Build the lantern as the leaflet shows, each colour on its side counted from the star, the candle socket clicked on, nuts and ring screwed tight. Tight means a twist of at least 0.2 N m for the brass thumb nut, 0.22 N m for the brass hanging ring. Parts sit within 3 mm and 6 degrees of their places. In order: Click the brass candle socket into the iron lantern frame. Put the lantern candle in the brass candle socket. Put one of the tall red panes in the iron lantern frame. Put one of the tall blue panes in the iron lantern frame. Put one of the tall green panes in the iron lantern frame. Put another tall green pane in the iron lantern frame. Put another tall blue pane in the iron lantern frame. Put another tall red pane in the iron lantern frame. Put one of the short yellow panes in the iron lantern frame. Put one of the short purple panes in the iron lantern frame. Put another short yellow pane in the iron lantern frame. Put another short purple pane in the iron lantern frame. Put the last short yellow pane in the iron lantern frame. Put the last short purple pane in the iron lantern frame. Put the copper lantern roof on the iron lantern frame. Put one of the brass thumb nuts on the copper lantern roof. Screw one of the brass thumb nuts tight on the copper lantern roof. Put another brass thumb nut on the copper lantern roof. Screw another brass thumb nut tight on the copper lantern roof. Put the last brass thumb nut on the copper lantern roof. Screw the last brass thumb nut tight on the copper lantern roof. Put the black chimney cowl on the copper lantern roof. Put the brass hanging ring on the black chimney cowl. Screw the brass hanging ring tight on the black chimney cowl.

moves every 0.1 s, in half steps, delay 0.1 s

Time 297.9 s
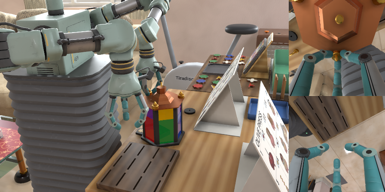C524 R481599437500600500515500401044t500470647i526515647m474515647e415537412 L497618536500600500462500408019t500518646i514489645m484494645e513528597

L497496502500532500500i482517486m523507487
L497496502500532500500t500483491i483518487
L498496504500532500500i484520487m523505488
L498496504498532501500
L498496501498524501500i485521487m522502489
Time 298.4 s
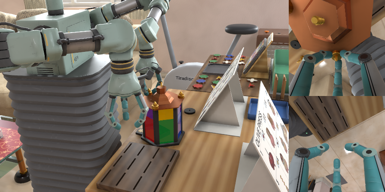C524 R481599437500600500515500401044t500470647i526515647m474515647e415537412 L497618536500600500441500419018t500517645i513487645m484496644e512527597

L498496501
Lt500484492i487523487m522500490
hold
Li488525487m522498490
hold
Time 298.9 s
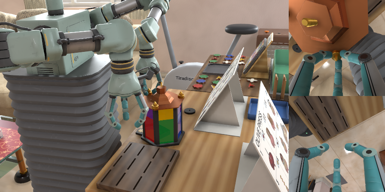C524 R481599437500600500515500401044t500470647i526515647m474515647e415537412 L497618536500600500439500421018t500517645i513487645m484496645e512527597

Lt500492496i492512494m510502495
L498498501t500499500i499500500m500501500
Lt500502500i501499500m499500500
Lt500503500i503499500m498498500
Lt500504500i504499500m498498500
Lt500505500i506500500m496495500
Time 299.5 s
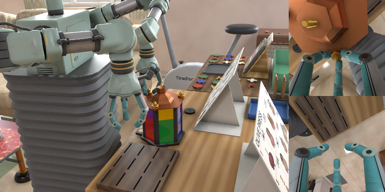C524 R481599437500600500515500401044t500470647i526515647m474515647e415537412 L497618536500600500438500421025t500520646i516485646m481495645e512527597

L498482504i506501501m496494501
L498456504t500503500i505502500m497494501
L505422506500502500500t500508501i508499501m493493501
L513390515502508499500t500516501i514494501m487490501
L540402535500520500500
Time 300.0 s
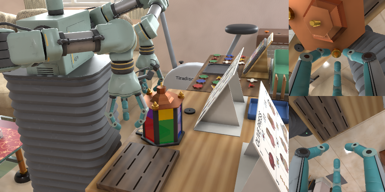C524 R481599437500600500515500401044t500470647i526515647m474515647e415537412 L497611537500600500438500422040t500528646i524485646m475487646e510521600

L576452563500538500500i508496500
L605512589500554500500
L623554600500562500500m499499500
L625578602500566500500i501500500
L618594597500568500500
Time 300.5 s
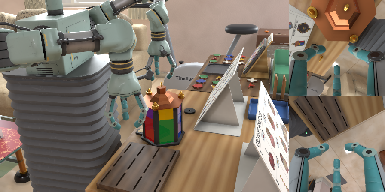C524 R481599437500600500515500401044t500470647i526515647m474515647e415537412 L517609552500600500415499447063t500540647i534480647m466480647e510523617

L608610590502568499500
L598624582502568499500
L590632575500568497500
L586634570499566498500
L575620562499558498500e515600514
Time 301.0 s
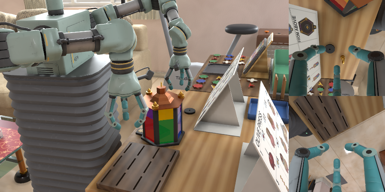C524 R481599437500600500515500401044t500470647i526515647m474515647e415537412 L537633567499600500400499490063t500540647i534480647m466480647e514540625

L556598549499544498500
L534566532500528497500
L516534518
hold
L500502503500502500500
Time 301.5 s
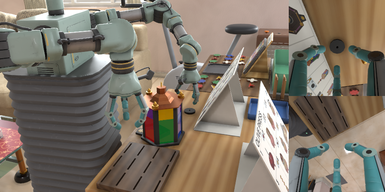C524 R481599437500600500515500401044t500470647i526515647m474515647e415537412 L545647574500600500401500510063t500540647i534480647m466480647e515550627

hold
L498498501
hold
L498500501
L497518502
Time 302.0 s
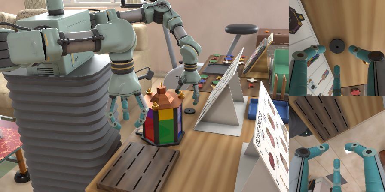C524 R481599437500600500515500401044t500470647i526515647m474515647e415537412 L545647574500600500401500511063t500540647i534480647m466480647e515551626

L496540501
L494560502
L494570502
L497562502
L497550502
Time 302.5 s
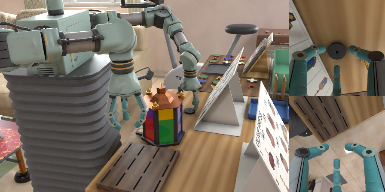C524 R481599437500600500515500401044t500470647i526515647m474515647e415537412 L544658574500600500401499511063t500540647i534480647m466480647e516558624

L497530502
L497514502
Lt500495500i497502500m504502500
Lt500495500i496502500
Lt500495500
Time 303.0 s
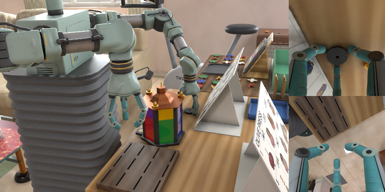C524 R481599437500600500515500401044t500470647i526515647m474515647e415537412 L545660573500600500401500511059t500538647i533481646m466481646e516560624

Lt500494500i496502500m504502500
Lt500494500i496502500m504502500
Li496502500
Li496502500m504502500
Li497502500m504502500
hold
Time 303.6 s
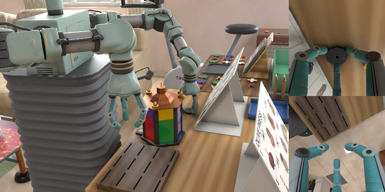C524 R481599437500600500515500401044t500470647i526515647m474515647e415537412 L545660574500600500401500511051t500533647i529484646m470483646e516560624

Lt500498499i500501500m501500500
Lt500491497i490506497m510506497
Lt500483494i481511492m520511492
Lt500478492i474514488m527515488
Lm525514489
Li476513489
Lt500481493i477513490m523514490
Lt500482493i478512490
Lt500482494i479512491m521513491
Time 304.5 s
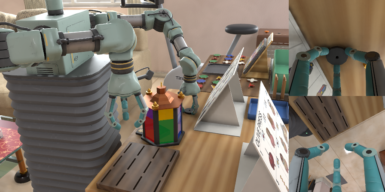C524 R481599437500600500515500401044t500470647i526515647m474515647e415537412 L544661573500600500401500511046t500531646i526485645m472484645e516560624

Lt500483494
L498492504m521512492
L497468502
L488434491
L478396469
L461372447t500484495i480511492m520512492
L450362432
L446358423t500485495m519512492
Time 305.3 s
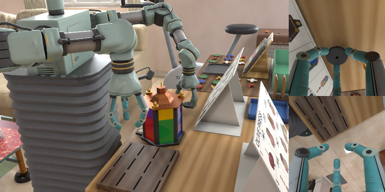C524 R481599437500600500515500401044t500470647i526515647m474515647e415537412 L540643567500600500401500511046t500530646i527485646m472483646e516548623

L445360421i481510493m518512493
L442360418t500486495i482509493m517511493
L440362418t500487495i483509493
L436366413t500487496m516510494
L434372407i484509494
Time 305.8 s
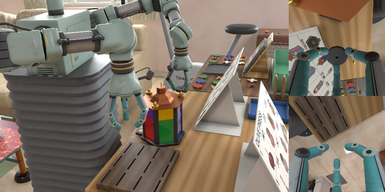C524 R481599437500600500515500401044t500470647i526515647m474515647e415537412 L530618552500600500401500511047t500531646i526484646m471484646e513530614

L431380402t500488496
L428382399
L429386400i485508494m515509494
L432390404
L438404416
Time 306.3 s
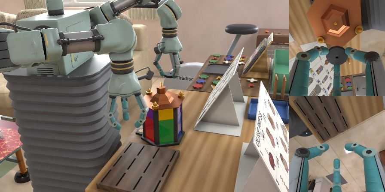C524 R481599437500600500515500401044t500470647i526515647m474515647e415537412 L517595532500600500401500511047t500531646i527485646m471484646e508517598

L451424434
L466448458
L482470479
hold
hold
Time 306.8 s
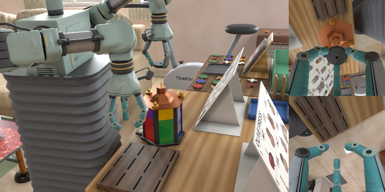C524 R481599437500600500515500401044t500470647i526515647m474515647e415537412 L509583521500600500401500511047t500531646i527485646m471484646e504511590

hold
hold
L497520502
L497542500
L498566501
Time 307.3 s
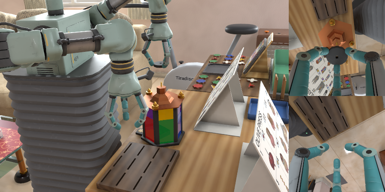C524 R481599437500600500515500401044t500470647i526515647m474515647e415537412 L509585521500600500401500511047t500531646i527485646m471484646e504512590

L498572501
L498566501e517536485
L496554501
L496542501
L497536502
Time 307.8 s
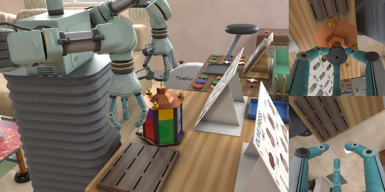C524 R481599437500600500515500401044t500470647i526515647m474515647e415537412 L509599520500600500401500511047t500531646i527485646m471484646e508519588

L498534504
L500534503
L498526504
hold
hold
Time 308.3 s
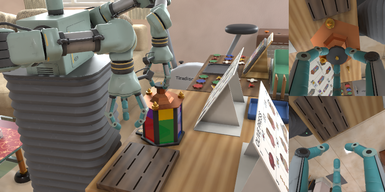C524 R481599437500600500515500401044t500470647i526515647m474515647e415537412 L509604520500600500401500511047t500531646i527485646m471484646e509523587

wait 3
L500500503t500494499i492504498m508504498
Lt500499500i499500500m501500500
Lt500501500i501499500m499499500
Lt500502500i502499500m498499500
Lt500504500i503498500m497498500
L498492501t500507500i506496500m494497500
L497470502t500507500i506497500m496498500
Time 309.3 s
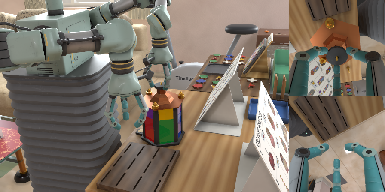C524 R481599437500600500515500401044t500470647i526515647m474515647e415537412 L509605520500600500401500511056t500536647i531482646m467481646e509523587

L498446507500496500500t500495499i496502500m504502500
L506436532499474498500t500490499i492505500m510506500
L516444563500446500500t500489500i491505500
L528466599500414500500t500497499i496503499m504502499
L536492623500390500500t500489497i486508495m513507495
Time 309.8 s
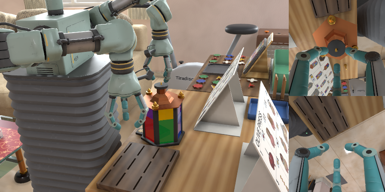C524 R481599437500600500515500401044t500470647i526515647m474515647e415537412 L511595527500600500401500488042t500529646i525485646m474485646e508517596

L539526630500376500500t500498500i498502500m503501500
L537556629500370500500t500491497i489506496m511506496
L534580621500368500500t500504502i504497503m496498503
L532592615500366500500i505497502
L531596614500366500500e508560586
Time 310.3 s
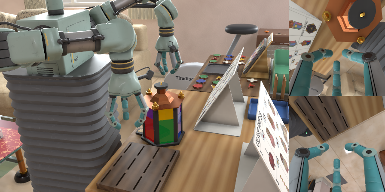C524 R481599437500600500515500401044t500470647i526515647m474515647e415537412 L519604550500600500438500422029t500524645i518489645m481489645e510523618

L531596614500366500500e504564586
L531596614502368499500
L531598614502368499500
L531598614502368499500
L532598611500368500500
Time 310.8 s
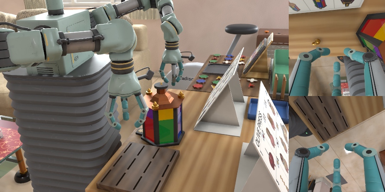C524 R481599437500600500515500401044t500470647i526515647m474515647e415537412 L525623572500600500524500403038t500527646i524486646m477487647e510537636

L530590605500376500500
L527580594500390500500
L520562575502414499500
L513544552500438497500
L508524531500462497500
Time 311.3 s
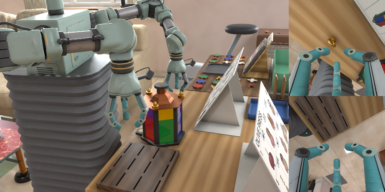C524 R481599438500600500515500401044t500470647i526515647m474515647e415537412 L531641591500600500586500450038t500527646i524486646m477487647e507549649

L502510516
hold
hold
hold
L494526499
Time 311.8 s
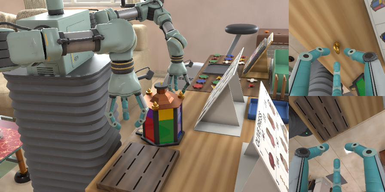C524 R481599437500600500515500401044t500470647i526515647m474515647e415537412 L532642593500600500590500457038t500527646i524486646m477487647e506551650

L492554499
L492580499e515546477
L496586501
L498578501
L498560501
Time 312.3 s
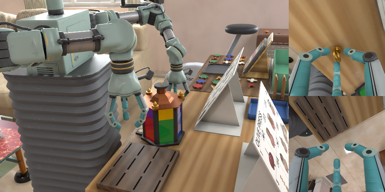C524 R481599437500600500515500401044t500470647i526515647m474515647e415537412 L531656593500600500590500457038t500527646i524486646m477487647e508558647

L498536501
hold
L498504501
L497504502500500500500t500496500i497502500m503502500
Lt500490500i491505500m504502500
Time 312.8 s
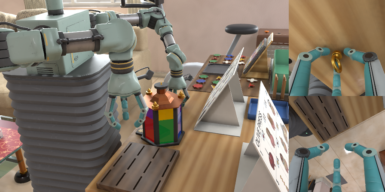C524 R481599437500600500515500401044t500470647i526515647m474515647e415537412 L531660593500600500590500457036t500526647i523487646m478487646e508561646

Lt500493500
Lt500495500i496502500m504502500
Lt500497500i497502500m504502500
Li501500500m504502500
L497504502m504503500
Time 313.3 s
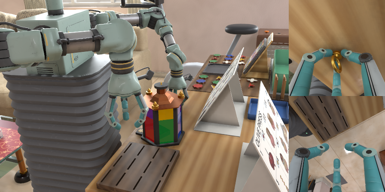C524 R481599437500600500515500401044t500470647i526515647m474515647e415537412 L531660592501600500590499457024t500519647i518489647m483489646e508561646

Lt500492496i489507494m509506495
Lt500484492i479513488m518511489
Lt500481490i476515485m521513486
Li478513486m520511488
hold
Lt500483492
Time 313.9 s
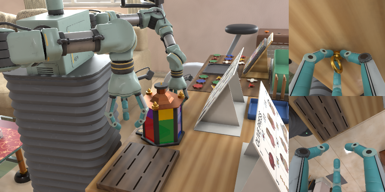C524 R481599437500600500515500401044t500470647i526515647m474515647e415537412 L532661592501600500590499457019t500517646i515490645m484492645e508561646

Li480514487
hold
hold
L493476498501496502500
L490450490501486502500i481514488m521509488
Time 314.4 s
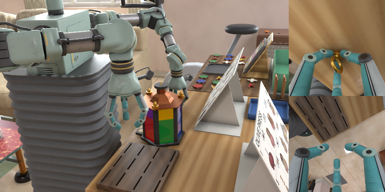C524 R481599437500600500515500401044t500470647i526515647m474515647e415537412 L532661592501600500590499457019t500517646i515490645m484492645e508561646

L485418459500462500500
L477398428500436500500t500484491m520508488
L467384400500414500500t500484492i481513488m519509489
L463378388500400500500t500485492i482513488
L461376382500396500500m518509490e526446424
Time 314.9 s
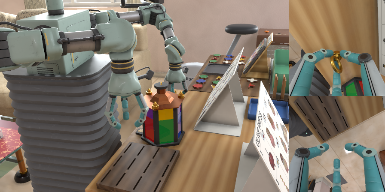C524 R481599438500600500515500401044t500470647i526515647m474515647e415537412 L528644581500600500600500491019t500517646i515491646m485491645e511553641

L461376382500394500500
L461376382500394500500
L461374382498392501500
L461376382498392501500
L461378382498392501500
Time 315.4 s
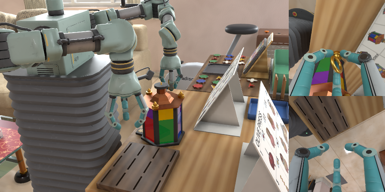C524 R481599437500600500515500401044t500470647i526515647m474515647e415538412 L520620557501600500581499559019t500517646i516491646m485491645e515542623

L460380381500392500500
L458382379500394500500
L460392378500398500500
L459406384498404501500
L465428402498422501500
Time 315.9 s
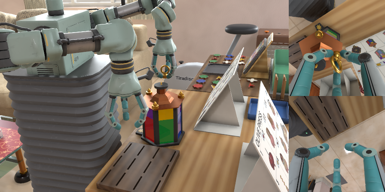C524 R481599437500600500515500401044t500470647i526515647m474515647e415538412 L513597533500600501521499598019t500517646i516491646m485491645e514532601

L473448426497442500500
L484470457500464500500
L491484482
hold
hold
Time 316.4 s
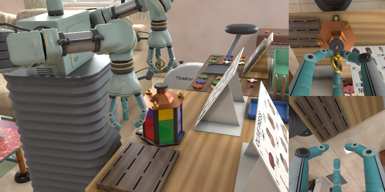C524 R481599437500600500515500401044t500470647i526515647m474515647e415537412 L509589521500600501488499599019t500517646i516491646m485491645e512529591

hold
hold
L500516503
L500534503t500486493i483512490m517508491
L501548504t500488494i485511491m515506492
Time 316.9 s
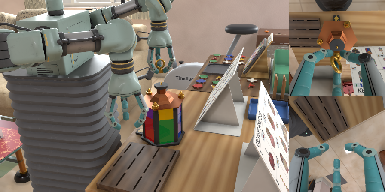C524 R481599437500600500515500401044t500470647i526515647m474515647e415538412 L509591521500600500488499599019t500517646i516491646m485491645e513530591

L501548504i487510492m513506493
L501540504t500490495i488510493m512505494
L498532504m511505495
L497524502499500498500t500491496i488509494
L497520502
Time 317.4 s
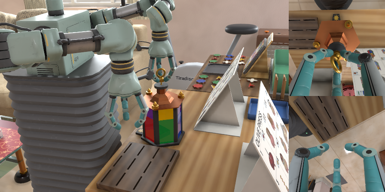C524 R481599437500600500515500401044t500470647i526515647m474515647e415538412 L509600521500600500488500599020t500517646i516491646m485490645e514536591

L497514502
Lm510504495
Li489507494
Lt501491496m509504495
Lm509504496
Lm510504496
L498500501500528500500t501490496i488507494m511505495
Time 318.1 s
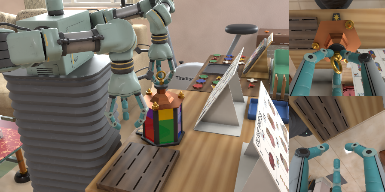C524 R481599437500600500515500401044t500470647i526515647m474515647e415538412 L509601521500600500488500599020t500518646i516492646m484490645e514537591

L498500501500574500500
L498500501500620500500
L498500501500648500500m512504495
L498500501500662500500t501491496i489509494m511503495
L498500501500666500500
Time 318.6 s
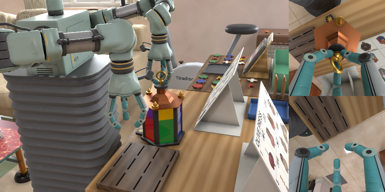C524 R481599437500600500515500401044t500470647i526515647m474515647e415538412 L509601521500600500556500583020t500518646i515491646m483491645e514534591

L498500501500666500500i491508495m511503496
L498500501500666500500i490508495
L498500501500666500500
L498500501500666500500m510502496
L497500502501666502500t501492496i491508495
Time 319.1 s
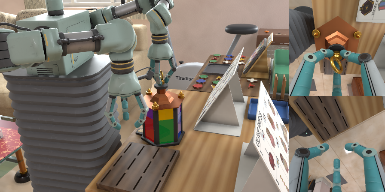C524 R481599437500600500515500401044t500470647i526515647m474515647e415538412 L509601521500600500599500485020t500517646i516491646m484491646e512530590

L497500502500666500500
L497500502500666500500
L497500502500666500500i490508494
L497500502500666500500
L498500504500666500500t501491496i488508493m511504495
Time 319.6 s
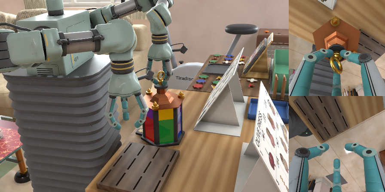C524 R481599437500600500515500401044t500470647i526515647m474515647e415538412 L509601521500600500530500405020t500517646i516491646m484490646e511528590

L498500504500666500500
L498500504500666500500i488509493m512504494
L498500504500666500500t501490495
L498500504500666500500m513504494
L498500504500664500500i487510493
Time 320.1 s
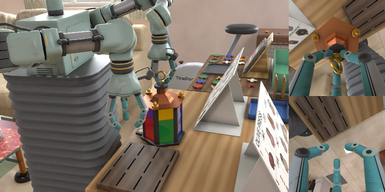C524 R481599437500600500515500401044t500470647i526515647m474515647e415538412 L509601521500600500426500432019t500517645i515491645m484491645e511526590

L498500504500664500500t501489495i487510492m514505493
L500498503500664500500t501488495i486510492m515505493
L500498503500664500500t501488495
L500498503500664500500t501488495
L500500503500664500500
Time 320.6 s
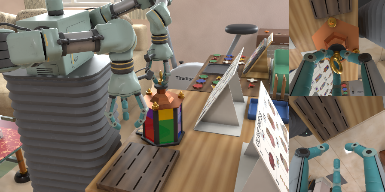C524 R481599437500600500515500401044t500470647i526515647m474515647e415538412 L509601521500600500407500536019t500517646i515491645m484491645e510525589

L500500503500638500500t500494497i493505496m507503497
L500500503500590500500t500500499i499500500m501500500
Lt500502500i501499500m499499500
L498500501502516499500t500502500i502499500m498498500
Lt500503500i503499500m497498500
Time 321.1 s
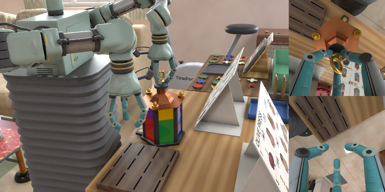C524 R481599437500600500515500401044t500470647i526515647m474515647e415538412 L509602521500600500445500584023t500520646i517489646m483490645e510524589

Lt500505500i505498500m495497500
Lt500506501m496498501
Li504498501
L498496504498474501500
L498494504498428501500
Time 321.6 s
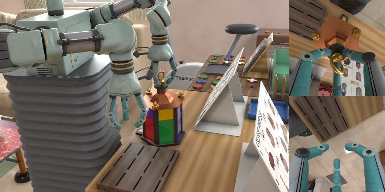C524 R481599437500600500515500401044t500470647i526515647m474515647e415538412 L509602521500600500444500583035t500526647i522487646m478487646e510524589

L498494504500384500500
L497496502500356500500
L498498501499346498500m499499500
L498498501499344498500
L500498503499342498500
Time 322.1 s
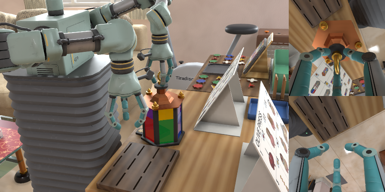C524 R481599437500600500515500401044t500470647i526515647m474515647e415538412 L509601521500600500400500508036t500526647i522487647m477487646e510525589

L498496504500342500500
L498496504500342500500
L498496504500342500500
L498498501500342500500
L498498501499342498500
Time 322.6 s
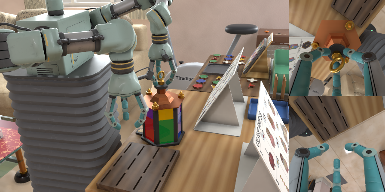C524 R481599437500600500515500401044t500470647i526515647m474515647e415538412 L509601521500600500446500416036t500526647i522487647m477487646e511526589

L497498502499342498500
L498498504500342500500
L498498504500340500500
L500498503500340500500
L500498503500342500500
